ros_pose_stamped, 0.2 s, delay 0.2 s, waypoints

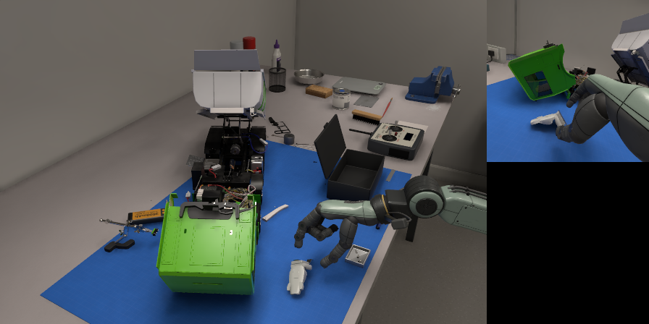R 617 -220 68, 54 7 -84, 61 -71 34, 31, tips 19 21 149, 20 91 150, 8 53 89, -14 49 80. Camera 939 462 720, -21 -84 -49, -97 25 -2
pose: {position: {x: 0.6170, y: -0.2199, z: 0.0676}, orientation: {x: 0.885, y: 0.370, z: 0.272, w: 0.076}}
gripper: {position: 0.0310}
thumb: {thumb_x: 0.0189, thumb_y: 0.0214, thumb_z: 0.1490}
index: {index_x: 0.0196, index_y: 0.0905, index_z: 0.1499}
middle: {middle_x: 0.0079, middle_y: 0.0526, middle_z: 0.0891}
ring: {ring_x: -0.0136, ring_y: 0.0486, ring_z: 0.0797}

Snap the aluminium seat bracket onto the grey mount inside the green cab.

pose: {position: {x: 0.6070, y: -0.2266, z: 0.0659}, orientation: {x: 0.877, y: 0.374, z: 0.302, w: 0.012}}
gripper: {position: 0.0312}
thumb: {thumb_x: 0.0191, thumb_y: 0.0217, thumb_z: 0.1490}
index: {index_x: 0.0196, index_y: 0.0898, index_z: 0.1499}
middle: {middle_x: 0.0079, middle_y: 0.0527, middle_z: 0.0894}
ring: {ring_x: -0.0136, ring_y: 0.0486, ring_z: 0.0798}
